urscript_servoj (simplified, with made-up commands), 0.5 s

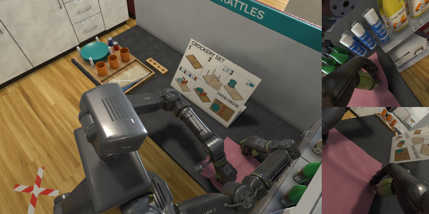R joints 77 12 -63 28 100 -92 -93, 592 -121 816, -1 0 -100, -28 96 0, 6, tips 16 37 125, 24 54 126, 7 61 126, -10 40 66, -21 39 59. L joints 73 3 -84 90 64 -59 15, 398 -181 816, -1 -1 -100, -29 96 -1, 15, tips 15 -34 126, 23 -76 126, 6 -52 126, -9 -40 66, -21 -39 60. Torso joints 325. Base. Camera 55 -279 1753, 25 51 -82, 90 -44 0
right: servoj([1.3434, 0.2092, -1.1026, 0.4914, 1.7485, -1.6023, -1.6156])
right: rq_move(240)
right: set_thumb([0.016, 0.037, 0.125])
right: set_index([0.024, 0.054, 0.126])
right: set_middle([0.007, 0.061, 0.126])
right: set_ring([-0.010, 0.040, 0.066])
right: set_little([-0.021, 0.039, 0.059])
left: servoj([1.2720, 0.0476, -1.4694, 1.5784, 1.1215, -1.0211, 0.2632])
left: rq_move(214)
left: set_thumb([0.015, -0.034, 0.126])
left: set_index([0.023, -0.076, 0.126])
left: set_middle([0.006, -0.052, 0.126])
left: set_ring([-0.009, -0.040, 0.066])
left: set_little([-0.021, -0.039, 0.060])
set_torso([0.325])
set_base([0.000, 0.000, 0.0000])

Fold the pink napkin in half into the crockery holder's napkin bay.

right: servoj([1.3389, 0.2029, -1.1054, 0.4728, 1.7450, -1.5997, -1.6274])
right: rq_move(255)
right: set_thumb([0.017, 0.057, 0.118])
right: set_index([0.021, 0.042, 0.123])
right: set_middle([0.006, 0.051, 0.122])
right: set_ring([-0.010, 0.040, 0.063])
right: set_little([-0.020, 0.039, 0.056])
left: servoj([1.2650, 0.0471, -1.4731, 1.5723, 1.1159, -1.0115, 0.2590])
left: rq_move(254)
left: set_thumb([0.015, -0.050, 0.123])
left: set_index([0.023, -0.072, 0.125])
left: set_middle([0.006, -0.044, 0.124])
left: set_little([-0.021, -0.039, 0.059])
